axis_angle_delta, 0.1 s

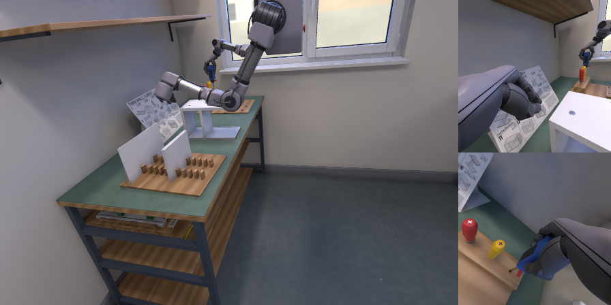R 599 -586 1061, 0 0 -100, 100 9 0, 35, tips 15 21 124, 23 72 125, 5 72 125, -13 71 122, -32 67 109. L 583 98 1057, -3 -66 -75, -76 50 -42, 0, tips 14 -38 123, 20 -48 125, 5 -50 124, -11 -51 122, -37 -88 109. Base. Camera -107 1310 1417, 28 -84 -47, -96 -26 -11

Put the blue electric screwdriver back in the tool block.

right position: 0.0 -0.1 -0.9; rotation: -0.65 -0.64 0.41 0.1; gripper: 2.0; thumb: 0.4 3.9 -1.5; index: -0.2 -2.3 -0.7; middle: 0.0 -1.2 -0.4; ring: 0.0 -0.7 -0.2; little: 0.0 0.0 0.0
left position: 0.0 0.0 0.0; thumb: 0.1 -0.4 -0.1; index: 0.0 -0.3 0.0; middle: 0.0 0.1 0.0; ring: 0.0 0.0 0.0; little: 0.0 0.0 0.0
base: 0.0 0.0 0.0
